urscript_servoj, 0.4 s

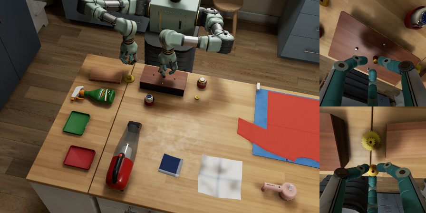R joints 122 41 -104 118 -99 103 -22, 410 -177 93, 1 1 -100, -46 -89 -1, 18, tips 0 -17 146, 16 8 146, -14 8 146. L joints 110 19 -88 97 -110 119 10, 455 42 117, 0 0 -100, 87 -49 0, 26, tips 0 21 147, 18 -11 147, -18 -11 147. Torso joints 266. Base. Camera 1658 226 1439, -59 -10 -80, -22 98 3
servoj([2.1234, 0.7168, -1.8153, 2.0554, -1.7202, 1.8016, -0.3878]) # right
rq_move(223) # right
set_thumb([0.000, -0.017, 0.146]) # right
set_index([0.016, 0.008, 0.146]) # right
set_middle([-0.014, 0.008, 0.146]) # right
servoj([1.9232, 0.3354, -1.5288, 1.6981, -1.9236, 2.0730, 0.1704]) # left
rq_move(208) # left
set_thumb([0.000, 0.021, 0.147]) # left
set_index([0.018, -0.011, 0.147]) # left
set_middle([-0.018, -0.011, 0.147]) # left
set_torso([0.266])
set_base([0.000, 0.000, 0.0000])

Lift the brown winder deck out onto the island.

servoj([2.0616, 0.9674, -1.8327, 2.2255, -1.8526, 1.8356, 0.4976]) # right
rq_move(249) # right
set_thumb([0.000, -0.002, 0.140]) # right
set_index([-0.003, -0.003, 0.134]) # right
set_middle([0.002, -0.001, 0.136]) # right
servoj([1.8966, 0.3100, -1.5215, 1.7099, -1.9334, 2.0532, 0.2165]) # left
set_middle([-0.019, -0.011, 0.147]) # left
set_base([0.000, 0.000, 0.0002])
